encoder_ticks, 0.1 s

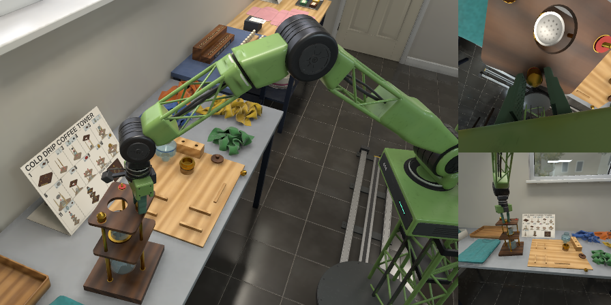R joints -16 54 73 0 53 167, 1003 272 321, 0 0 -100, 48 -88 0, 32. Torso joints 816. Base. Camera 816 1062 1189, -4 -78 -63, -99 -3 10
1865,2663,2879,2049,2648,3950,32,816,0,0,2048

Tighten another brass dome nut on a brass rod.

1866,2665,2877,2050,2649,3790,32,816,0,0,2048
